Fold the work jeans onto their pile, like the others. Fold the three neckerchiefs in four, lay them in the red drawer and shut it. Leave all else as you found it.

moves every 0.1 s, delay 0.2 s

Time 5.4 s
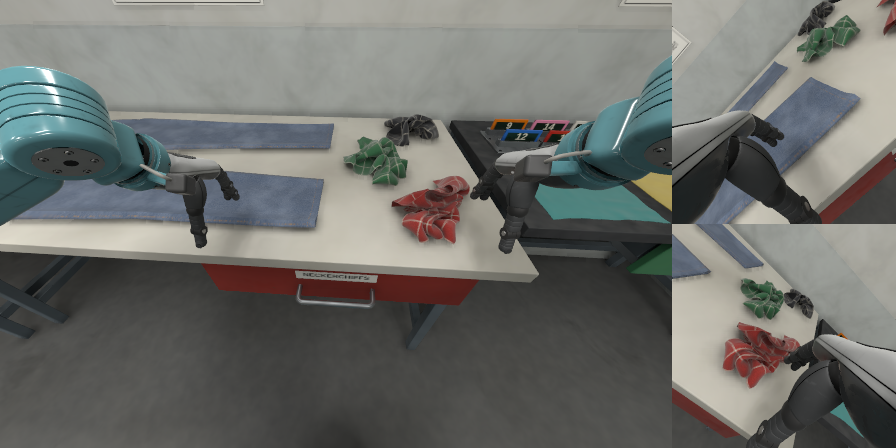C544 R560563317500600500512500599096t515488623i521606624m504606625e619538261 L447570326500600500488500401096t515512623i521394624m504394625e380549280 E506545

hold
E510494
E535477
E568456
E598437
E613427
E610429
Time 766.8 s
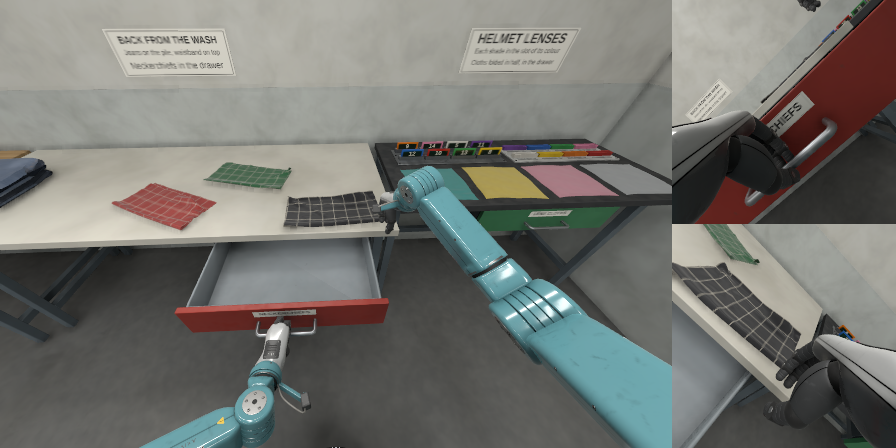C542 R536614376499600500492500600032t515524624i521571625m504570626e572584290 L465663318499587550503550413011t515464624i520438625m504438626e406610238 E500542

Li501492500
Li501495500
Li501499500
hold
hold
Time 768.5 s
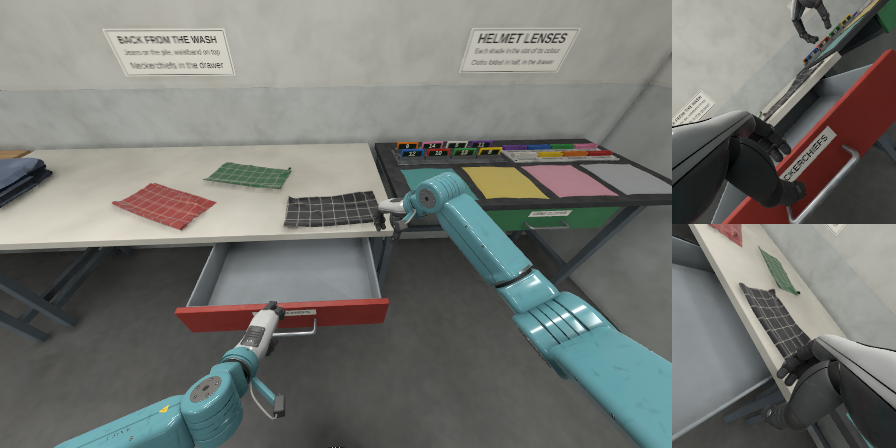C542 R534614365500600500449500586041t515519624i521575625m504575625e582586285 L463636312505593537484537409041t515481624i521425625m504425625e388597243 E500542

R493500481499484500500i500503500 L500483506494514502500t501503500i500497500m500498500
R492501480499485500500t500497500m500503500 L501484513495516503500m500498500
R491501478500486500500i500502500 L502485520495516503500t500502500i500498500m500498500
R489501477500486500500t500497500i500502500m500502500 L503486527495516503500t500502500i500498500m500498500
R488501477499485500500i500502500m500502500 L504487532495516503500t500503500i500498500m500498500
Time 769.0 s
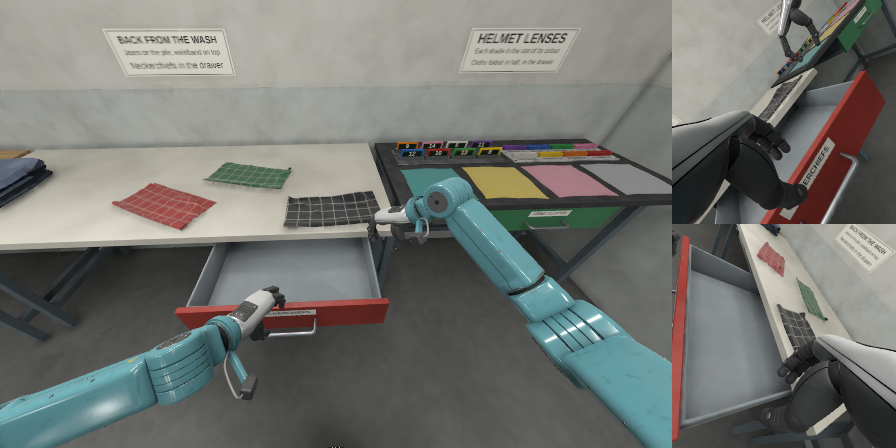C542 R531614356500600500428500570047t515516624i521578625m504578625e585587282 L463627314509596526463527411048t515484624i521422625m504422625e382588251 E500542

R486502477499485500500t500498500i500502500m500502500 L505488536495516502500i500498500m500498500
R485502477500485501500t500498500i500502500m500502500 L506489537495516502500t500502500i500498500m500498500
R485502478500486501500t500498500i500503500m500502500 L506490537495516503500t500502500i500497500m500497500
R484502480499486500500t500498500m500502500 L506492536495517503500t500502500
R483502483499485500500t500497500i500502500m500503500 L507495532495517503500t500503500i500498500m500498500e517483532
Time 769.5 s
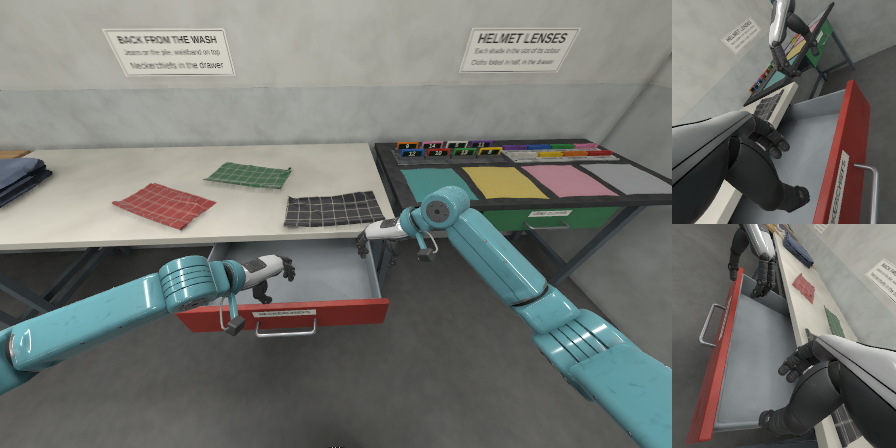C542 R524615344500600501413500548053t515513624i521581625m504581625e587589280 L466621331509598515438517424053t515488624i521419625m504419625e383578267 E500542

R482501485500485500500 L507497528496516503500
R482502487500487500500i500501500 L509497523497516502500i500499500
R481502488500488500500 L512499519498517502500
R479502490499488500500 L516500516499517503500
R477502491499488500500 L521500515499517503500
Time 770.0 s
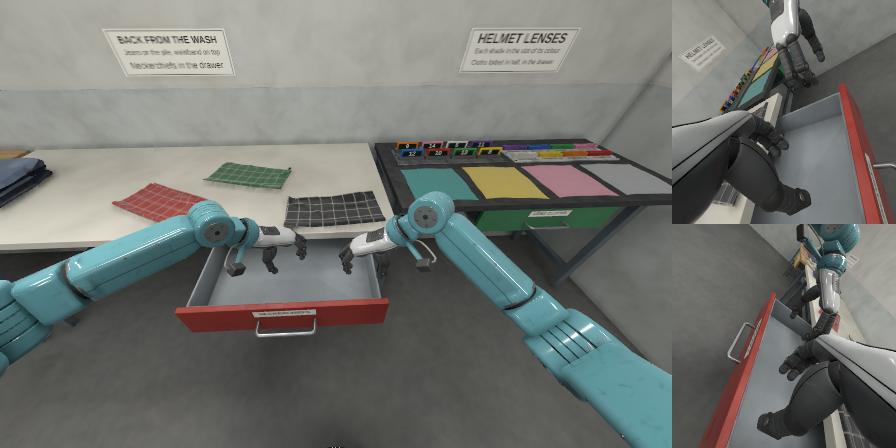C542 R515616335500600501403500525060t515509624i521584625m504584625e583590281 L469618346507600505417508445059t515491624i521416625m504416625e393571283 E500542

R475502493500489500500 L526499514499517503500
R474502493500489500500 L529500512500517503500
R474502495500489500500 L529500510500516502500
R476502496500490500500 L527500508500514502500
R480501498500493501500 L523500506500511502500
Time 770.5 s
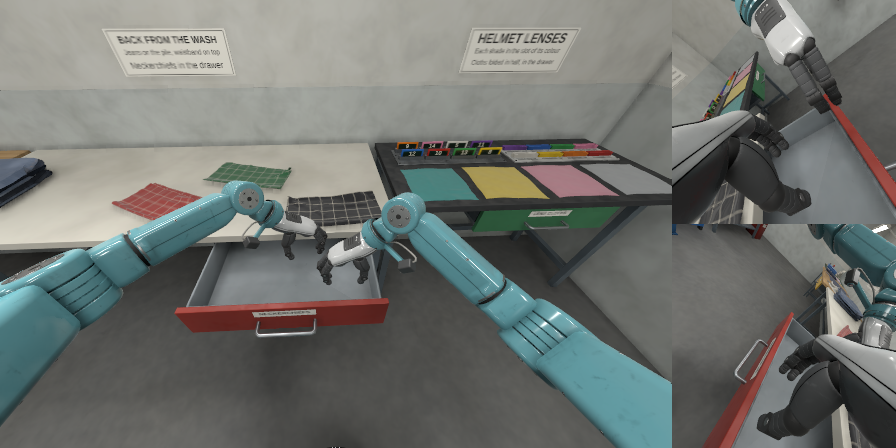C542 R503617331500600500400500504060t515509624i521584625m504585625e575589285 L481618354503600501404503473059t515491624i521416625m504416625e411569294 E500542

R485501498500495501500 L518500504500508502500
R492501499500497500500 L509500502500504501500
hold
L500500500500500500500
hold
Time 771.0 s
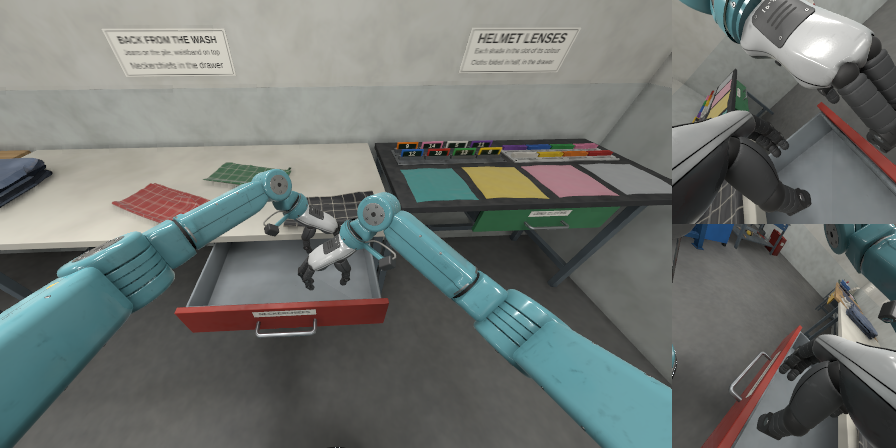C542 R494618329500600500400500491060t515509624i521584625m504585625e567588288 L491618356500600500400500491059t515491624i521416625m504416625e426567300 E500542

hold
B503500500
B510499500
R500500501 B522498500
B534498500
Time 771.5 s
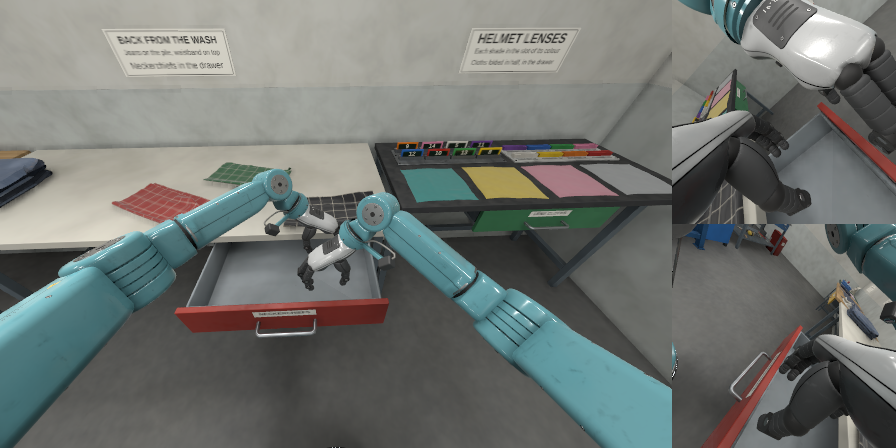C542 R494618330500600500400500491060t515509624i521584625m504585625e567588288 L491618356500600500400500491059t515491624i521416625m504416625e426567300 E500542

B544498500
B552497500
B558496500
B562496500
B565496500
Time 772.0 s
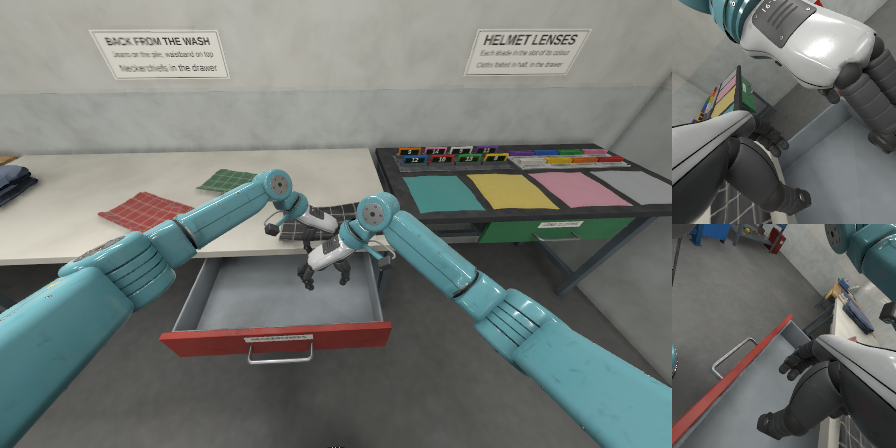C542 R494618330500600500400500491060t515509624i521584625m504585625e567588291 L491618357500600500400500491059t515491624i521416625m504416625e426567304 E500542

B565496500
B563496500
B559496500
L500499499 B553496501
B545497501
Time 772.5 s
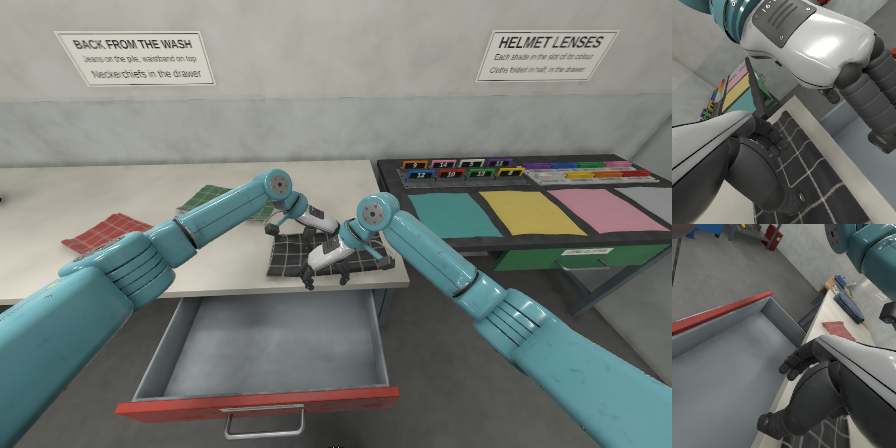C542 R494618329500600500400500491060t515509624i521584625m504585625e567588287 L491618356500600500400500491059t515491624i521416625m504416625e426567300 E500542

B536498500
B525499500
B514499500
hold
hold
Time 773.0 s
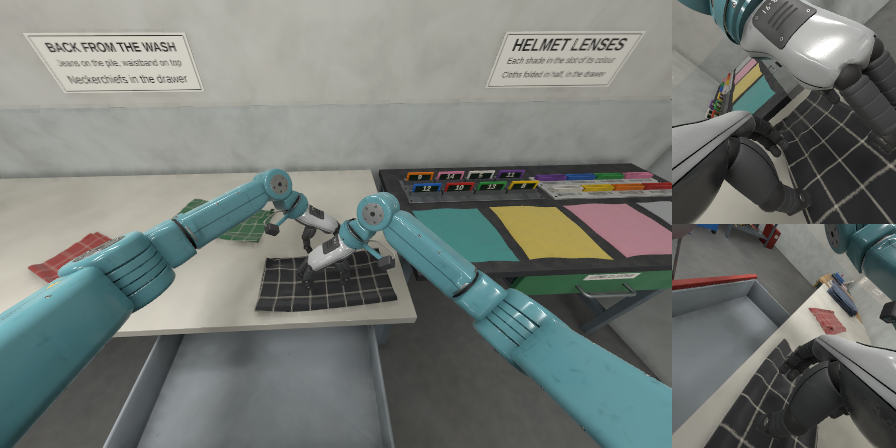C542 R494618329500600499400500491060t515509624i521584625m504585625e567588287 L491618356500600500400500491059t515491624i521416625m504416625e426567299 E500542

hold
hold
hold
hold
hold
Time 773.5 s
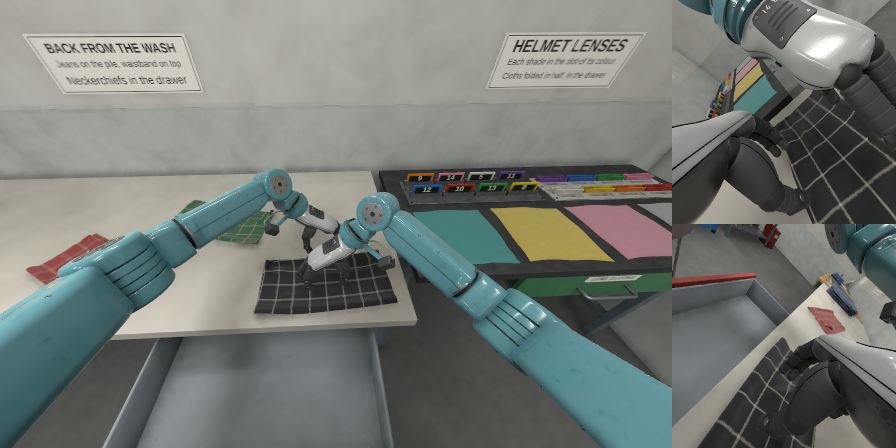C542 R494618329500600500400500491060t515509624i521584625m504585625e567588288 L491618356500600500400500491059t515491624i521416625m504416625e426567300 E500542

R500506500 L500506500
R500513500 L500513500
R500519500 L500519499
R499521500 L500522499
R499522500 L500522499
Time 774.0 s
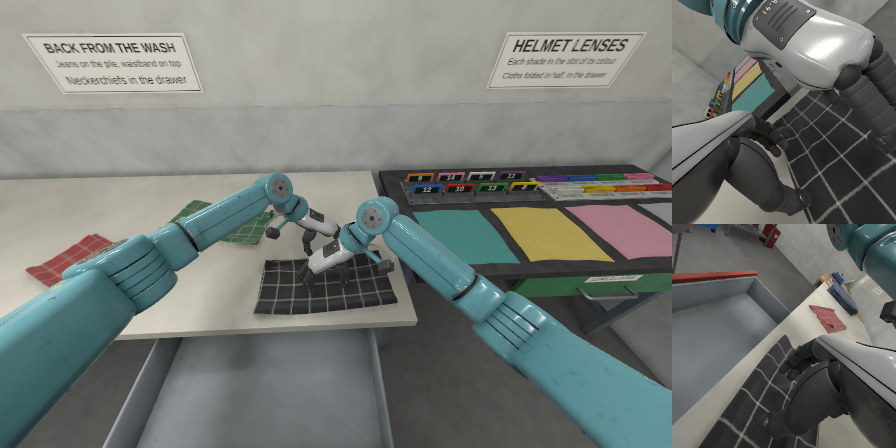C542 R494622329500600500400500491060t515509624i521584625m504585625e567589287 L491622356500600500400500491059t515491624i521416625m504416625e426568299 E500542

R500520500 L500520499
R500516500 L500516499
R500512500 L500512500500501500500
R500507500 L500507500
L500502500500500500500
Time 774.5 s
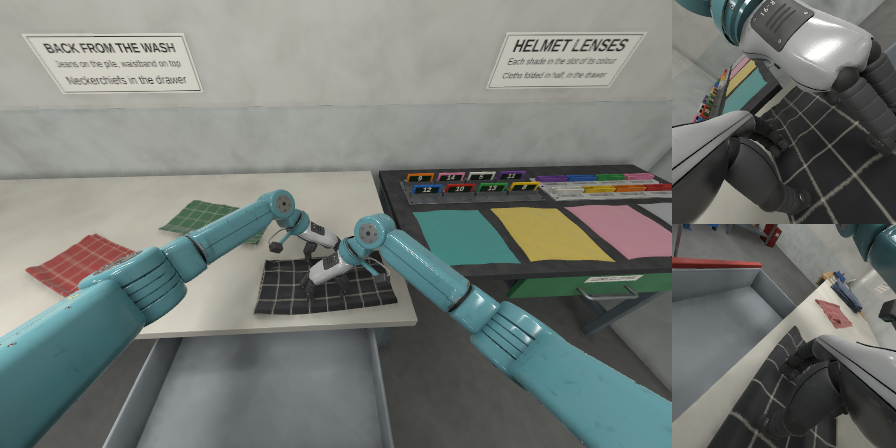C542 R494632329500600500400500491060t515509624i521584625m504585625e566592285 L491632356500600500400500491059t515491624i521416625m504416625e429573298 E500542

hold
hold
hold
R500500500 L500501500
R500502500 L500502500
R500503500 L500503500
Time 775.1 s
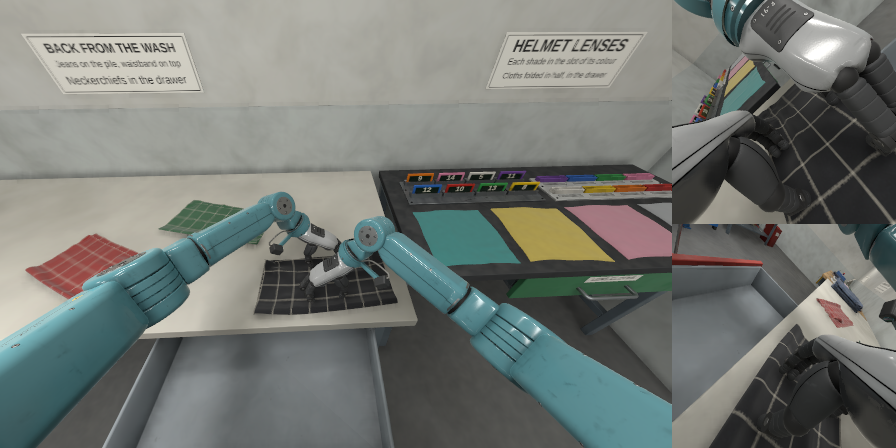C542 R494633329500600500400500491060t515509624i521584625m504585625e566592284 L491633356500600500400500491059t515491624i521416625m504416625e430574298 E500542

R500504500 L500503500
R500503500 L500503500
R499503500 L500503500
R500504500 L499504500m501499500
hold
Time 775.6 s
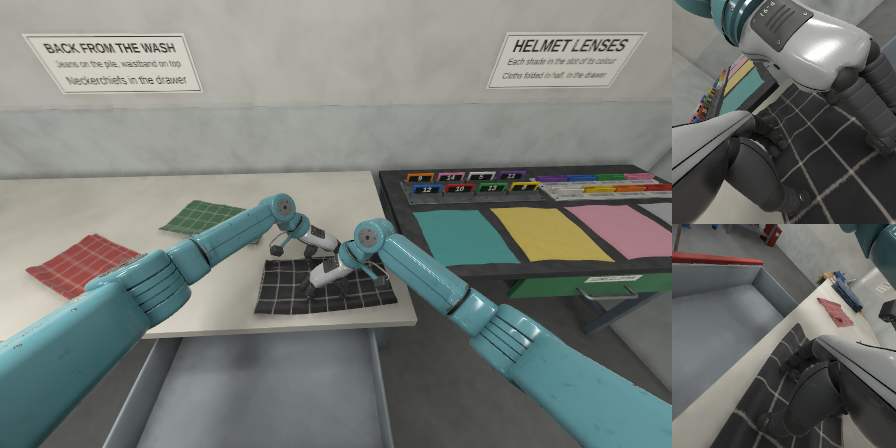C542 R493634330500600500400500491060t515509624i521584625m504584625e565593284 L491634356500600500400500491059t515491624i521416625m504417625e430574298 E500542

R500503500500501500500m501500501
Rt501501500 Lm500499501
hold
Rm500501501
Rt500504500i500498500m500498500 Lt500497500i500502500m500502500
R501504500t500509500i500495500 Lt500491500i500505500
Rt501518498i500489499m500494499 Lt501483499i500511500m500505500
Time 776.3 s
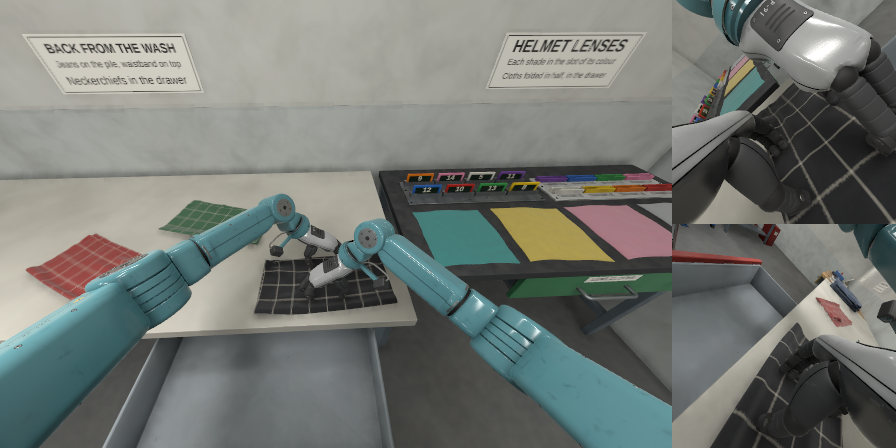C542 R493634330499600500400499492059t515509624i521584625m504583625e566593284 L491634356501600500400501491059t515491624i521416625m504416625e430574298 E500542

Rt501522497i500486498m500492499 Lt501478497i500514499m500508499
Rt501519497i500488498m500492499 Lt501481497i500513498m500508499
Rt501508499i500493499m500494500 Lt500491499m500507500
Rt500501501m500496501 Lt500499500i500504500m500505500
Rt500496502i500501501m500499501 L500503500t500504501i500499501m500501501
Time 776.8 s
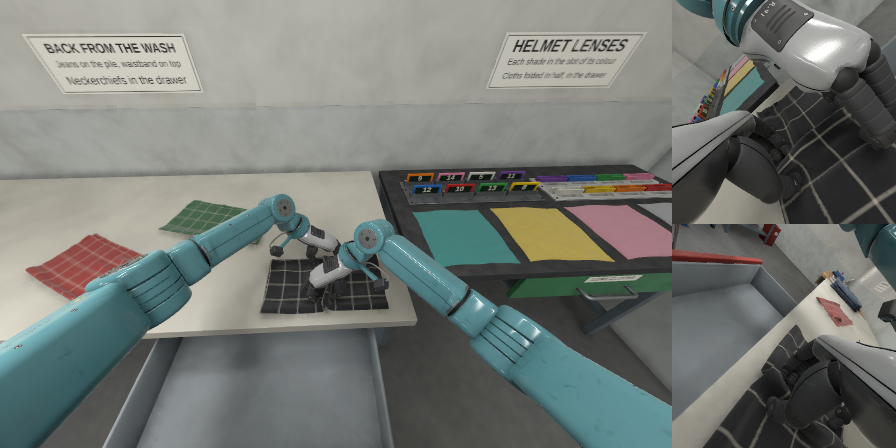C542 R493634330500600500400500492025t516531622i521569624m504574624e566593284 L491634356501600500400501491025t516468622i521431624m504425624e430574298 E500542

R501503500t499490502i500505502m500503501 Lt499510502i500494501m500497501
R501504500t499487502i500508502m500505501 Lt499513502i500491501m500495501
Rt499487502i500508501 Lt499513501i500491501m500495501
Rt500488501i500507501m500504501 Lt500512501i500493501m500496501
R501504500t500490501i500505500 Lt500509501
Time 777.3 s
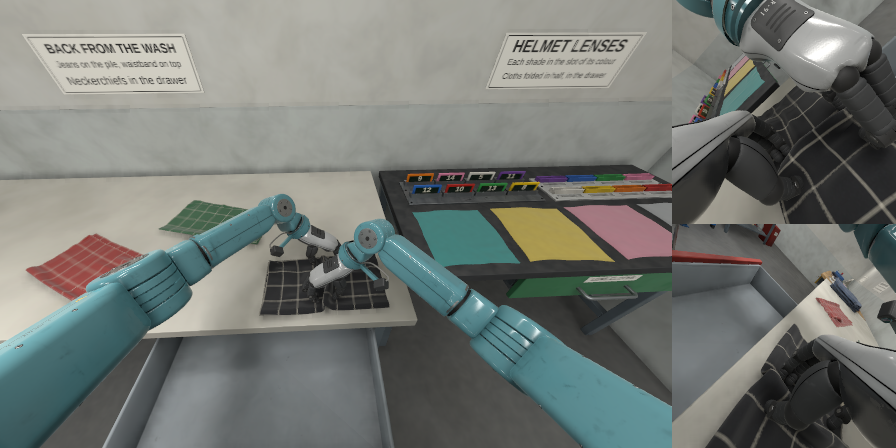C542 R493634330499600500400499492034t515524624i521572625m504575625e566593284 L491634356500600500400500491034t515476624i521427625m504426625e430574298 E500542

Rt500491501i500504500m499502501 Lt500507501
Rt500500501i500499500m500498500 Lt500499501i500501501m500501501
Rt501507500i500496500m500499500 Lt501493500i500503500m500501500
R501504500t502518497i500489499m500495499 Lt502481497i500510498m500505499
Rt503528493i500484497m500492498 L499504500t503471493i499518496m500509498
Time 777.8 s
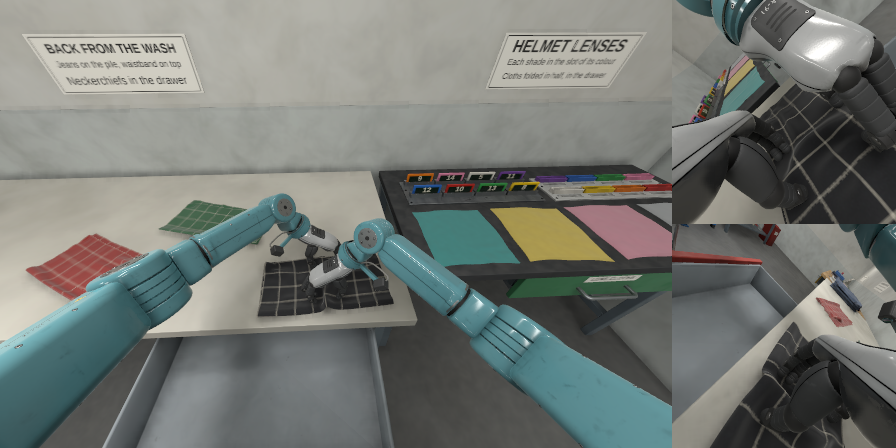C542 R493634330500600500400500492046t515516625i521577625m504576625e566593284 L492634356500600500400500491045t515484625i521423626m504424625e431574298 E500542

Rt503529491i500482495m500490497 Lt502472492i499517496m500510498
Rt501518494m500492498 Lt501483494i500512497m500508498
Rt500503500i500496499m500496500 L499502499t500497500i500504500m500504500
R500502500t499495503i500501501m500499501 Lt499505503i500500501m500502501
R500503500t499493504i500502502m500500502 L500503500t499507504i500499502m500500502
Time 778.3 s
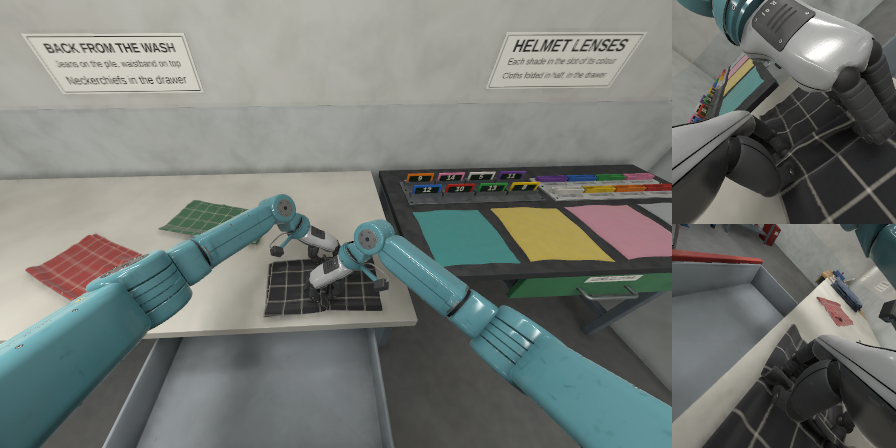C542 R493635329500600500400500492003t517544618i521559622m504565622e566593283 L491634356500600500400500491002t517455618i521440622m504435623e430574298 E500542

Rt499493503i500503502 Lt499507503i500498501m500500501
Rt499494502i500503502 L499504500t499505502m500500501
Rt499495502 Lt499504501i500497501m500500501
Lt500504501
Rt499494501i500504501m500501501 Lt500505501i501496501m500499501
Rt499491501i500506501m500503501 Lt500508502i501494502m500496502
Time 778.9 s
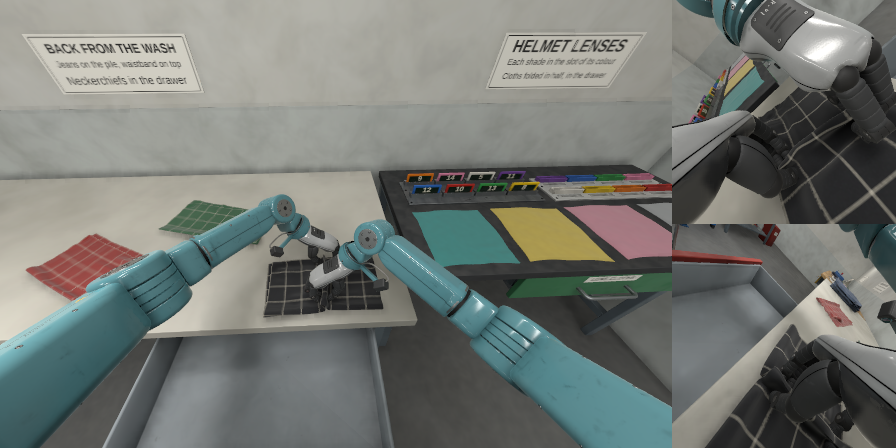C542 R493634330499600500400499492010t516537622i521560624m504564624e566593284 L491634356501600500400501491010t515464623i520440624m504437624e430574298 E500542

Rt499489502i500507502m500504502 L499504500t500510502i500492502m500495502
R501504500t500490502i500507501m500504501 Lm500495501
R501504501t500491502i500506501m500504501 Lt500508501i500493501m500495501
R501504501t500493501i500506501 Lt500507501i500494501m500496501
Rt500493501 L499504500i500494501m500497501
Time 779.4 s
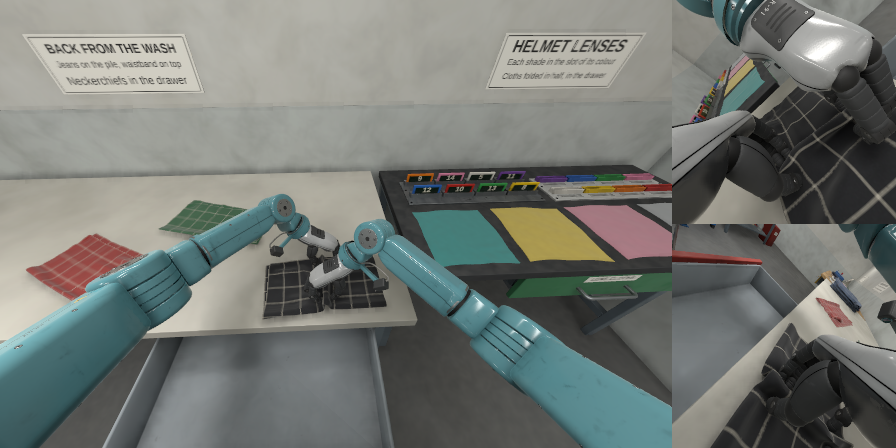C542 R493634330499600500400499492022t515529624i521566625m504567625e566593284 L491634356500600500400501491021t515471624i521435625m504434625e430574298 E500542

R501504500t500498501i500500501m500499501 Lt500501501i500500501m500501501
Rt501504500i500498500m500499500 Lt500492499i500503500m500502500
R501504500t501516496i500491497m500495498 L499504500t501483496i500509498m500504499
Rt503526491i500484495m500491497 L499504500t502478493i500513496m500507497
R500503500t503525491i500485495m500491497 Lt502483494i500511496m500507498
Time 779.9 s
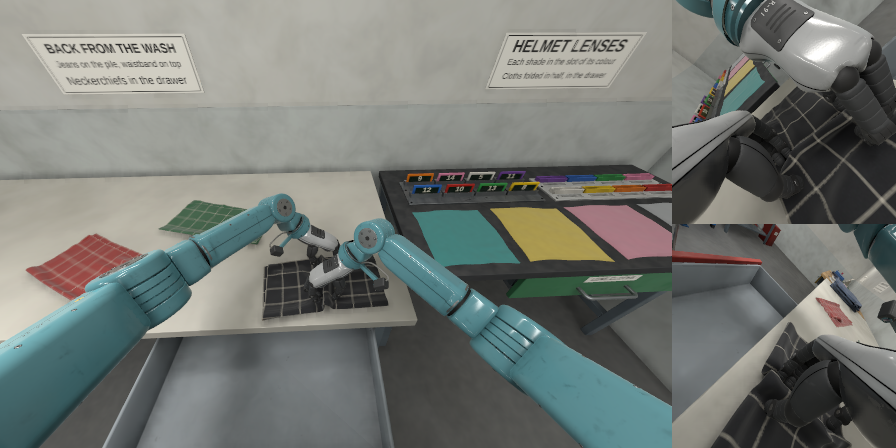C542 R493634330500600500400500492020t515531624i521565625m504567625e566593284 L491634356500600500400500491017t515467624i521436625m504434625e430574298 E500542

Rt502516493i500489496 Lt502485494i500510496m500506498
R500502500t502514495i499490497m500496499 L500502500t501489496i499508497m500504499
Rt501512495 L500503500t501491497i499508498
R500503500t501510497i499492498m500496500 Lt500494498i500506498m500502500
Rt501506498i500494498m500497500 Lt500498500i500505500m500501501
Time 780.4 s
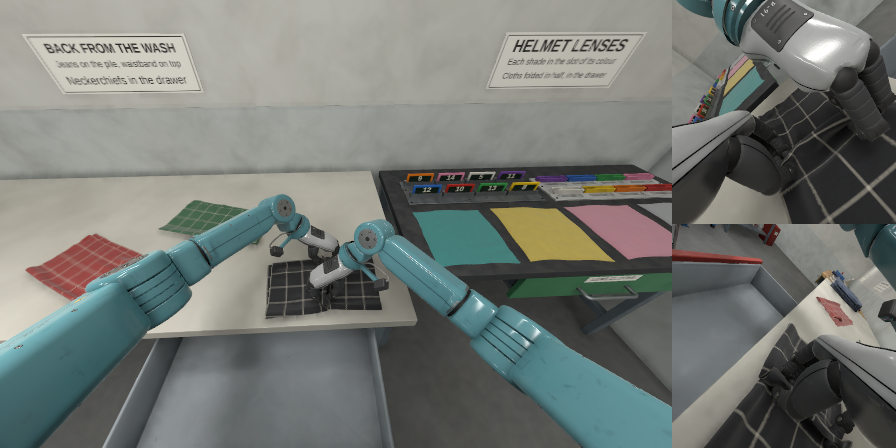C542 R493634330500600500400500492000t516544620i521558623m504560623e566593284 L491634356500600500400500491000t516456620i520442623m504441623e430574298 E500542

R500504500t500502500i500496499m500499500 Lt500501501i500502500m500500501
Rt500499501i500498500 L499504500t499503501i500501500m500499501
Lt500500501i500501500m500500501
Rt501506498i500495499m500498500 Lt500499500i500502500
Rt501510496i500493498m500497499 Lt500494499i500505499m500502500
Rt502519492i500488495m501494498 Lt501485494i499511496m500505498
R501503500t502520491i499487495m501493498 L499504500t502479490i499515494m500507497
Ri499486495 Lt502479490i499515494m500507497
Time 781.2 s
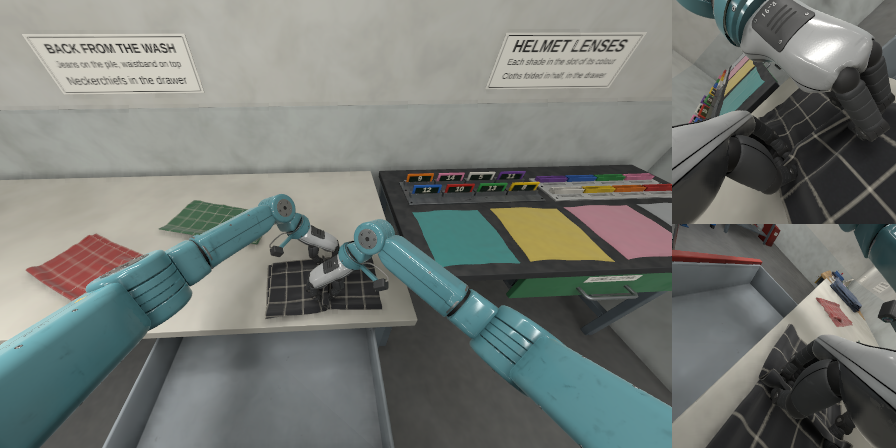C542 R493634330499600500400499492001t516542622i521556624m504558623e566593284 L491634356501600500400501491000t516458622i521443624m504442624e430574298 E500542

R501504500t502521490i499485494m500493497 Lt503479490i500516494
Rm500493497 Lm501507497
R501504500t503522490m500492497 Lt503478489i499516493
Li497517493
Ri499485494 Lm500506498
Rt502523489i499484493 L499503500
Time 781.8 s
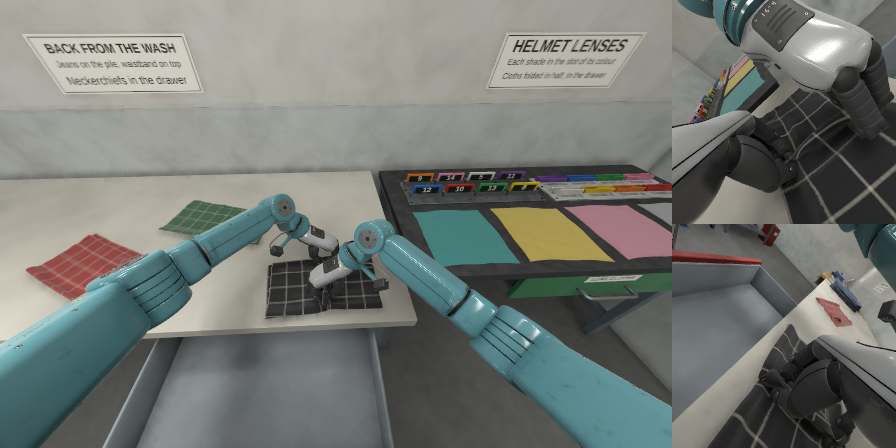C542 R493634330499600500400499492000t516542622i521556624m504558624e566593284 L491634356500600500400500491000t517457622i522444624m505445623e430574298 E500542

Lt503477489
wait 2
Li500518492
Lm501506497
R501501500 L499501501
R501497499 L499497501
R500492500 L499492501t505476489
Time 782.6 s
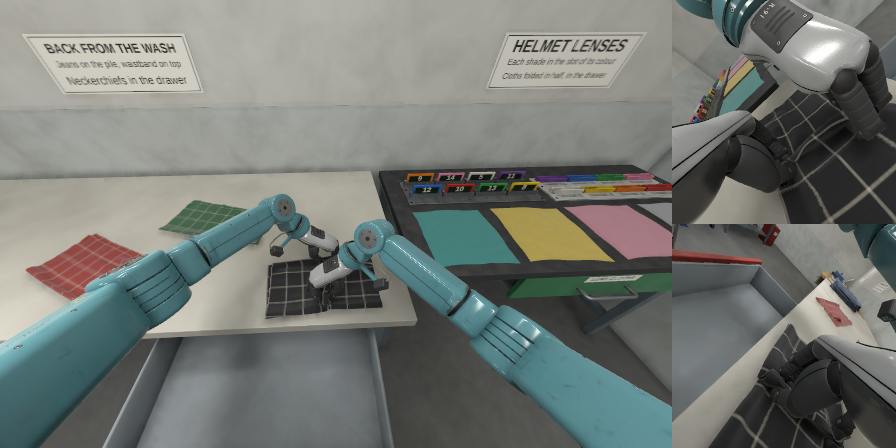C542 R493634330499600500400499492000t516542622i522556624m504558624e566593284 L491634356500600500400500491000t514457622i517444624m504446623e430574298 E500542

R500486500 L500486500
R500483500 L500483500
R500482500t502523489 L500482500
R500482500 L500483500
R500483500 L500483500
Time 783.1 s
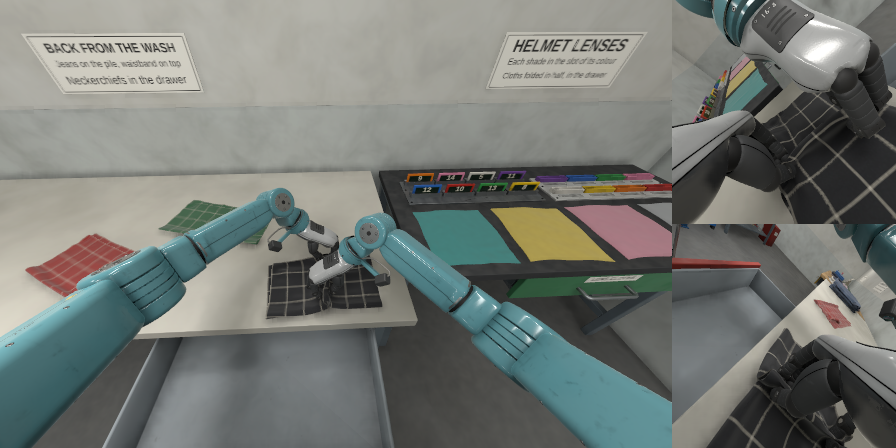C542 R494629329500600500400500492000t516542622i522556624m504558624e566592285 L491629356500600500400500491000t514457623i517444625m504446623e428573298 E500542

R500483500 L500483500
R500483500 L501483500
R500484500 L500484500
R500485500 L500485500
R500487500 L500487500
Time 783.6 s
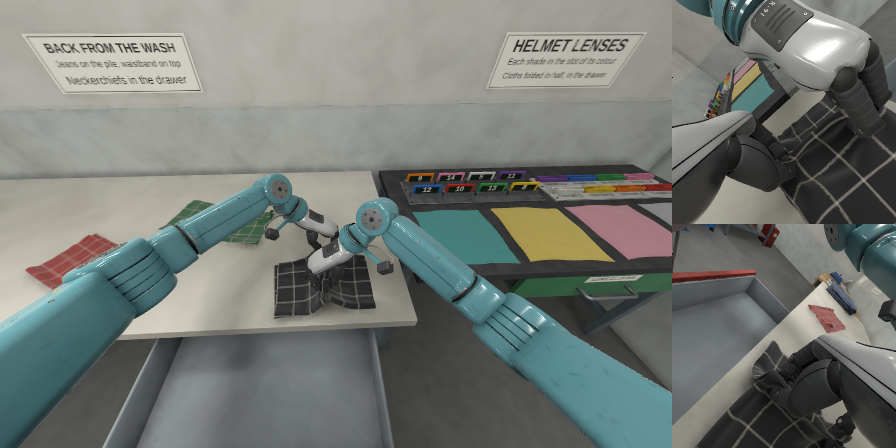C542 R493620329500600500400500492000t516542622i522556624m504558624e567589287 L491620356500600500400500491000t514457623i517444625m504445623e426569299 E500542

R500490500 L500490500
R500494500 L500494500
hold
hold
hold
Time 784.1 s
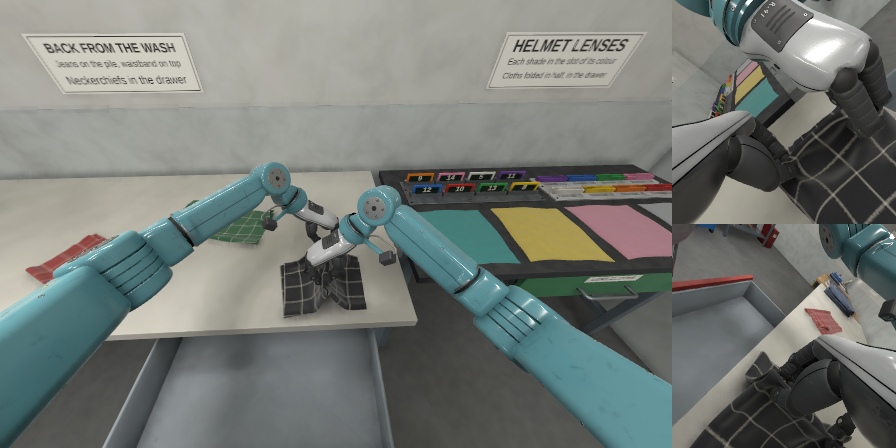C542 R494614329500600500400500492000t516542622i522556624m504558624e567587289 L491614356500600500400500491000t514457623i517444625m504445623e425567300 E500542

R500500500
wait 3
R500494500 L500495500
R500488500 L500488500
R500481500 L500481500
R500478500 L500478500
R500476500 L500476500e496486503
R500475500 L500476500
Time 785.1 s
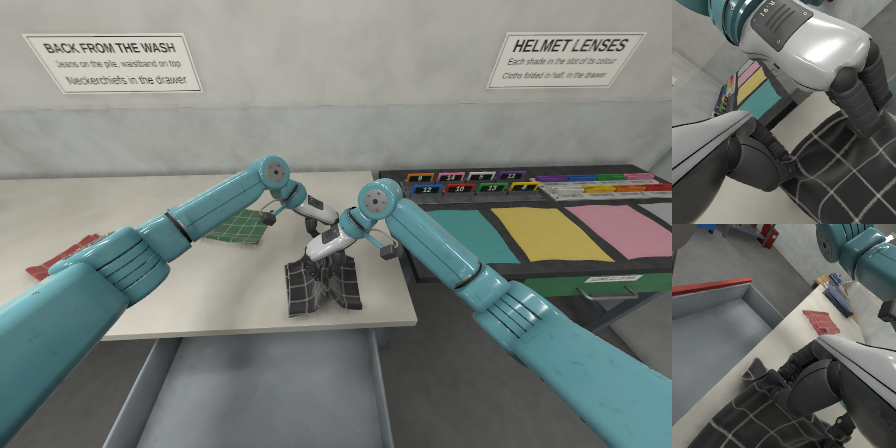C542 R494609329500600500400500492000t516542622i522556624m504558624e567585290 L491609356500600500400500491000t514457623i517444625m504445623e424565300 E500542

R500476500e502485509 L500476500
R500476500e505481510 L500476500
R500478500e504483509 L500477500
R500480500 L500481500
R500484500 L500484500
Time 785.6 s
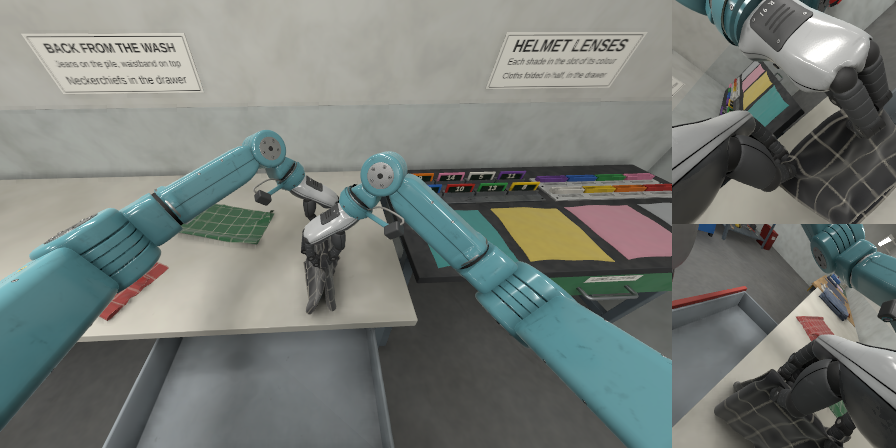C542 R494597330500600500400500492000t516542622i522556624m504558624e567578294 L491597356500600500400500491000t514457623i517444625m504445623e423558302 E500542

R500488500 L500488500
R500493500 L500493500
hold
hold
hold
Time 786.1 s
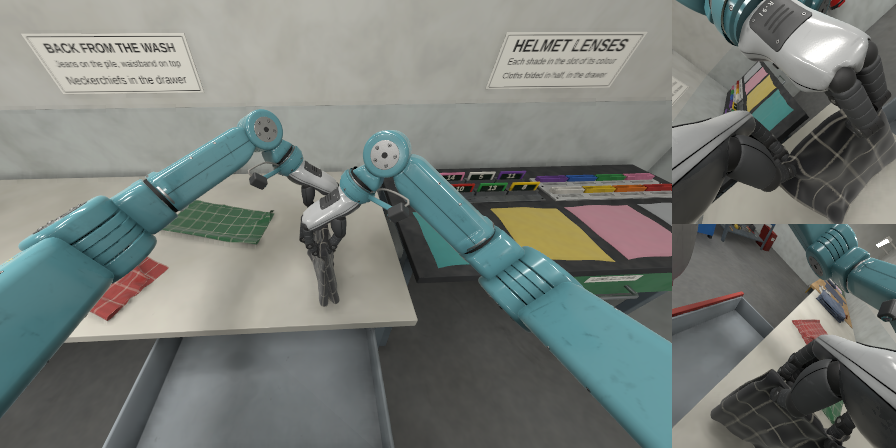C542 R494589330500600500400500492000t516542622i522556624m504558624e567573297 L491589356500600500400500491000t514457623i517444625m504445623e423555303 E500542

hold
hold
hold
hold
hold
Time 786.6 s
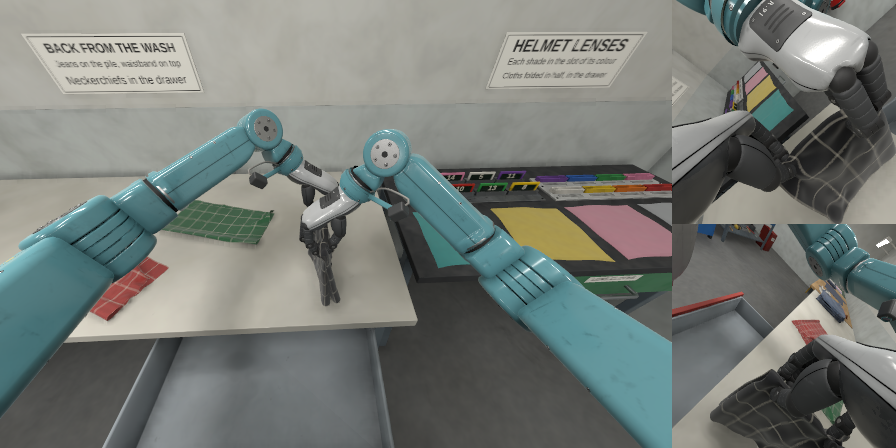C542 R494589330500600500400500492000t516542622i522556624m504558624e567573297 L491589356500600500400500491000t514457623i517444625m504445623e423555303 E500542

hold
hold
hold
hold
hold
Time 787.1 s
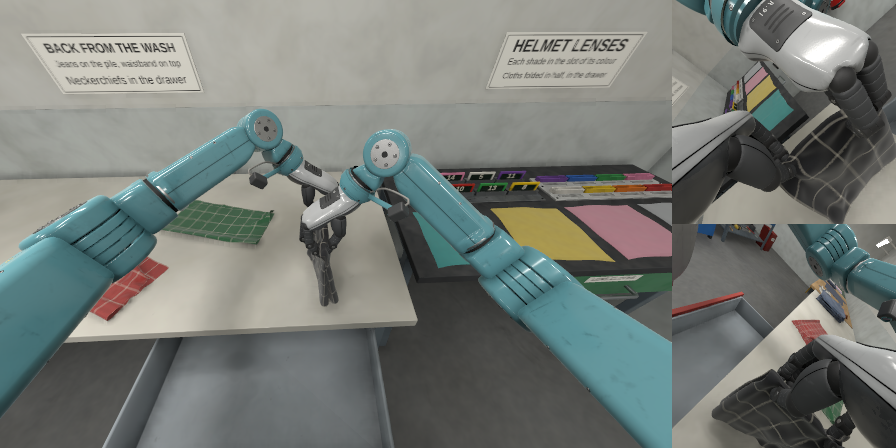C542 R494589330500600500400500492000t516542622i522556624m504558624e567573297 L491589356500600500400500491000t514457623i517444625m504445623e423555303 E500542

hold
hold
hold
hold
hold
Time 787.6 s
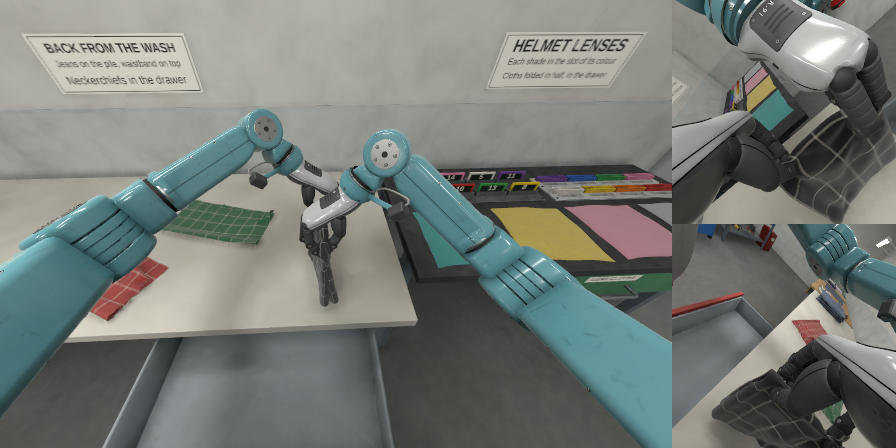C542 R494589330500600500400500492000t516542622i522556624m504558624e567573297 L491589356500600500400500491000t514457623i517444625m504445623e423555303 E500542

B498500500
B491499501
B478496502
B464494504
B453492505
B445491506
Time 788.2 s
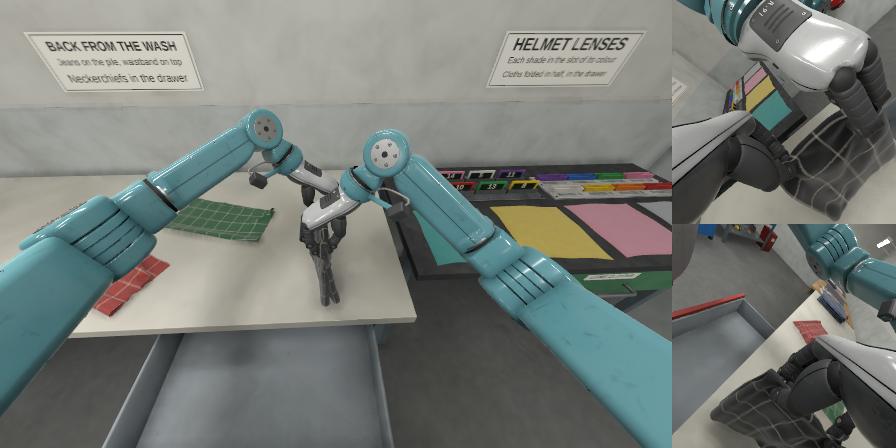C542 R494589329500600500400500492000t516542622i522556624m504558624e568573295 L491589355500600500400500491000t514457623i517444625m504445623e423554302 E500542

B442490506
R500500499 B442490506
B447491506
B455493505
B466495504
